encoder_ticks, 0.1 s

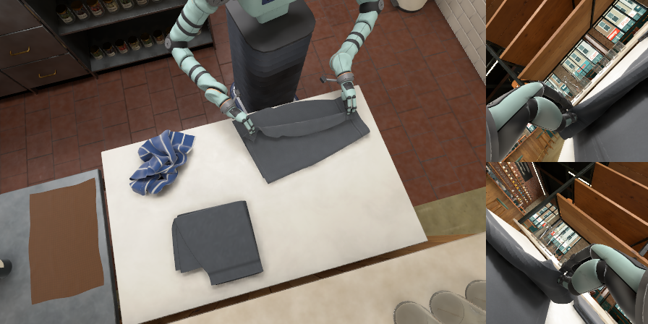R joints -13 40 -2 116 39 -13 5, 443 -320 932, 69 17 -71, 69 18 71, 0, tips 13 36 102, 19 47 105, 4 49 105. L joints 30 33 -54 102 -26 -55 99, 533 79 909, 69 -16 -71, -69 16 -71, 0, tips 14 -36 103, 19 -49 106, 4 -48 105. Torso joints 306. Base. Camera 829 -497 1943, -27 9 -96, 43 90 -4
1901,2503,2024,3373,2494,1899,2105,0,13,36,102,19,47,105,4,49,105,2386,2427,1429,3205,1752,1427,3174,0,14,-36,103,19,-49,106,4,-48,105,306,0,0,2048

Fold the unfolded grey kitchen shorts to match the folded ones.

1888,2520,2008,3364,2493,1950,2089,0,17,61,88,16,29,95,4,38,100,2380,2429,1427,3201,1727,1442,3187,0,17,-62,88,16,-27,95,4,-38,100,306,0,0,2048
